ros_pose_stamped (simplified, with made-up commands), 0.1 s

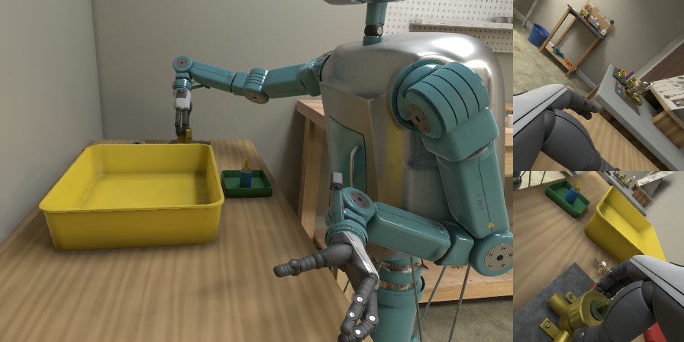R 512 -526 75, 0 0 -100, 19 98 0, 47, tips 17 14 125, 22 76 126, 4 77 126. L 362 399 78, 88 46 -13, 47 -87 17, 96, tips 15 12 123, 21 -106 124, 4 -106 125. Base. Camera 522 797 390, -19 -93 -33, -98 18 4
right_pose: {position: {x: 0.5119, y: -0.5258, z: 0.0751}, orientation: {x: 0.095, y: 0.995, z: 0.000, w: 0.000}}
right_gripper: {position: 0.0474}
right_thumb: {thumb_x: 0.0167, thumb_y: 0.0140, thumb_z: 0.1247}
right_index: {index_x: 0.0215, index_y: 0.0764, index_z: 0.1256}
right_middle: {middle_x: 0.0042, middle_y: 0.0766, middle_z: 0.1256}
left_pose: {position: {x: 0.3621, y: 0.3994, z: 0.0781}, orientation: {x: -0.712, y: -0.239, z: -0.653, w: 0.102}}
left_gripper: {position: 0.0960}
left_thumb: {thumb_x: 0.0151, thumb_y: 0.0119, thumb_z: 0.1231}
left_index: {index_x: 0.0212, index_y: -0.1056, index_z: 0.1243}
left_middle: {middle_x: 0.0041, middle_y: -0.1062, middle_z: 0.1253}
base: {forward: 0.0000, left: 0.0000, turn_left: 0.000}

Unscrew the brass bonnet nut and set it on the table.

right_pose: {position: {x: 0.5108, y: -0.5278, z: 0.0747}, orientation: {x: 0.166, y: 0.986, z: 0.000, w: 0.000}}
right_gripper: {position: 0.0498}
right_thumb: {thumb_x: 0.0166, thumb_y: 0.0132, thumb_z: 0.1247}
right_index: {index_x: 0.0214, index_y: 0.0776, index_z: 0.1255}
right_middle: {middle_x: 0.0041, middle_y: 0.0791, middle_z: 0.1256}
left_pose: {position: {x: 0.3621, y: 0.3995, z: 0.0781}, orientation: {x: -0.711, y: -0.239, z: -0.653, w: 0.102}}
base: {forward: -0.0001, left: 0.0001, turn_left: 0.000}
